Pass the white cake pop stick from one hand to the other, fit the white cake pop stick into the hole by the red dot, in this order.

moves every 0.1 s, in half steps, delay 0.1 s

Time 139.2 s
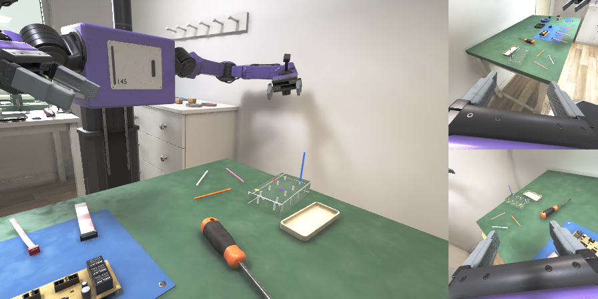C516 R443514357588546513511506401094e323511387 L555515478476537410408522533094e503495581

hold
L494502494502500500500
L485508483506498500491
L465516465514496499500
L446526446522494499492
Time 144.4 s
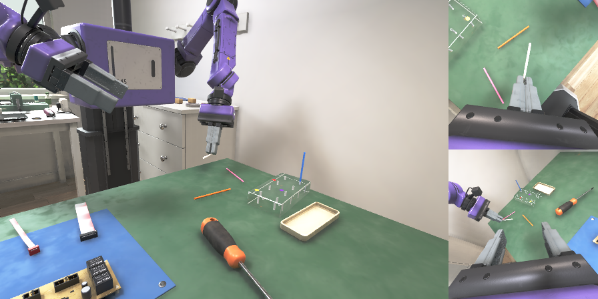C516 R456515366581553525513525404067e332495375 L495552410489587452402500521003e497442494

R586504558533494523500 L532438507464504510500
R588504560535494523491 L532440507464504510500
R588502560535494521500 L532440505464504510500
R590502560535494521491 L532442505464502508500
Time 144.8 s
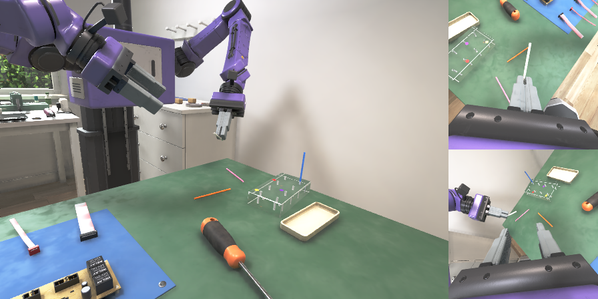C516 R472516376570559540511546412049e351474366 L501541412484573434403500524003e511447513

R588502560535492521500 L526450505470502507500
R588502560533492521493e619500487 L520462505478502505500
R584500558533494521500e610520491 L512478502488502503500
R576500551531496519497e598534494
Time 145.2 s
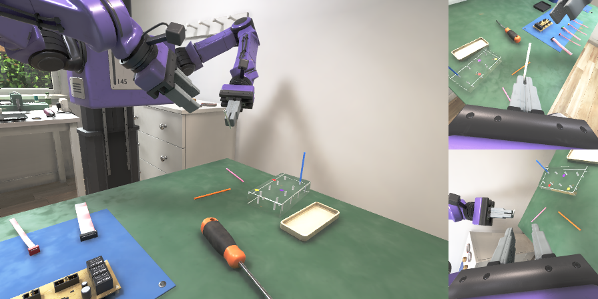C516 R488517387559558556507565425033e373468363 L506531413480558421403500525003e519458529

R558500540525496515500e574536497 L500498500498500502500
R539500528518498509500
R519498515
hold
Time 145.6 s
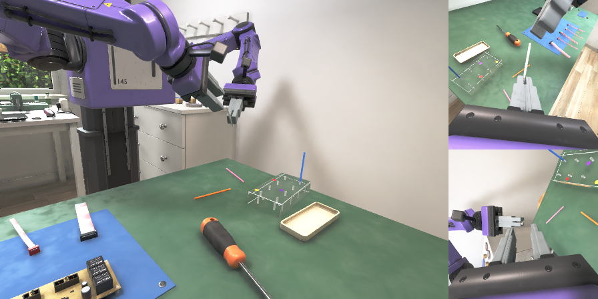C516 R499517395551555566501577436030e388473363 L507530413479556420403500525003e520460531

R500498500500500500500
hold
hold
R504508508500500500497
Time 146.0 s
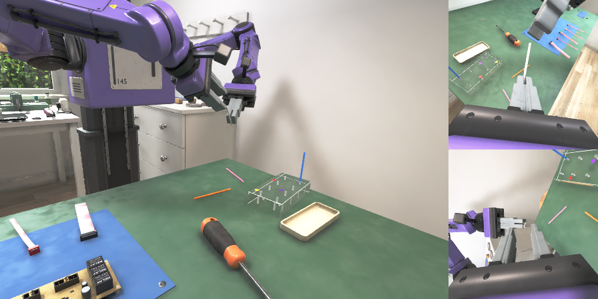C516 R500516396551554567500578437030e389473363 L507530413479556420403500525003e520460531

R505518518500500500492
R509526530502500500500e512518499
R510530536502500500497e510528496
R511528534e510528496
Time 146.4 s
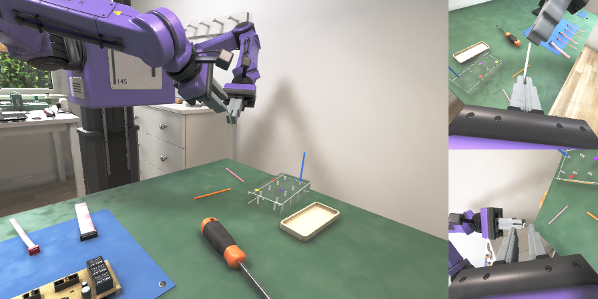C516 R501519399551554567500578437022e390475363 L507530413479556420403500525003e520460531

R507522526e508518498
R503514518e506506500
R501510512502500498494
hold
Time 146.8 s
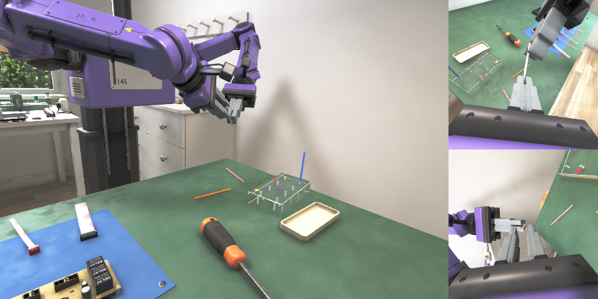C516 R503524404551554567500578438019e392478363 L507530413479556420403500525003e520460531

hold
R502500500
R502500500500500500487
hold
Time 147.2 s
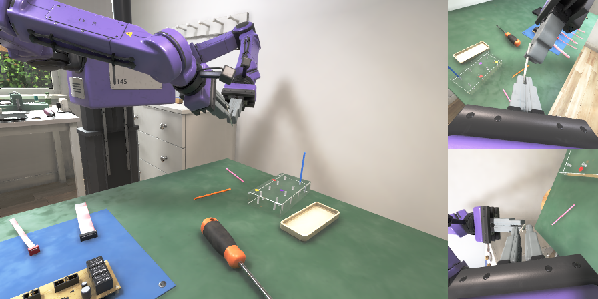C516 R503524405551553568501579439013e392479363 L507530413479556420403500525003e520460531

hold
R500498502500500500500
hold
hold
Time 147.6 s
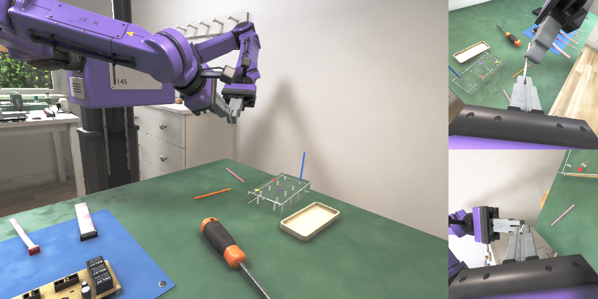C516 R503524405551553568500578438002e392479363 L507530413479556420403500525003e520460531

L500500500500500500523
hold
hold
hold
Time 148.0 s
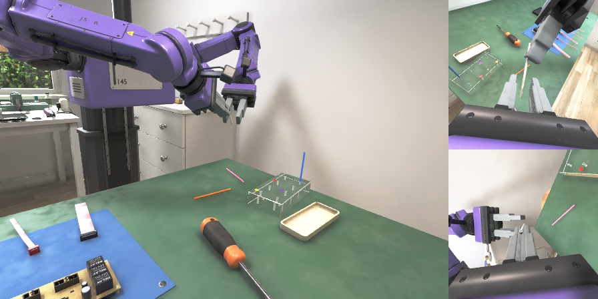C516 R503524405551553568501579438002e393479363 L507530413479556420403500525026e520460531

L500500500500500500504
hold
L500496504
R504502496496500502500 L505486518
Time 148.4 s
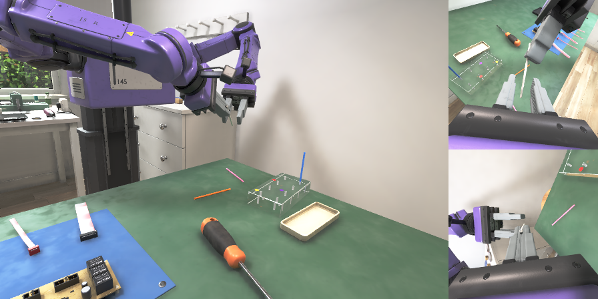C516 R503524405551553568500579438002e392479363 L507530413479556420403500525030e520460531

R512504493490500504500 L508474536e494494546
R524506489480500505500 L514464553
R537510488470500509500 L516462559
R545514482464500510500 L514468547
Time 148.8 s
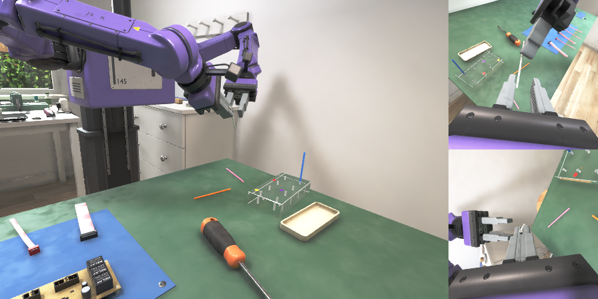C516 R506525403550559564499574432002e395477364 L509525420479556419403500525030e519459538

R547514476460500510500 L509480528
R549512472458500510500 L503492512
R549512472458500510500
R549512474458502510500
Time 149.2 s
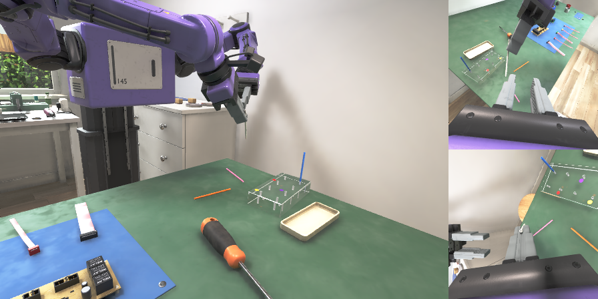C516 R514528399545576547495555416002e406469370 L510522425479556420403500525030e516457546

R549510474458502510500
R549508474458502510500
R549510472457500512500
R547518472460500510500
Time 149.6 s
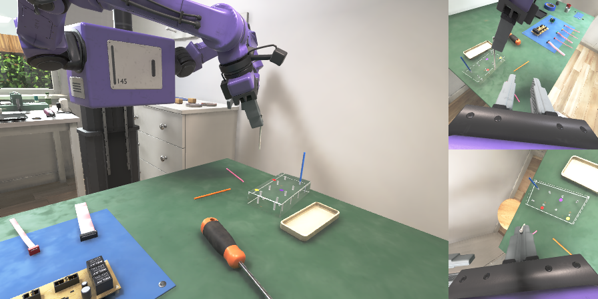C516 R523530395540588525492531405002e418464379 L510522425479556420403500525030e516457546

R545528474462500510500
R539542480466502509500
R533548483472502507500
R522542489480500503500
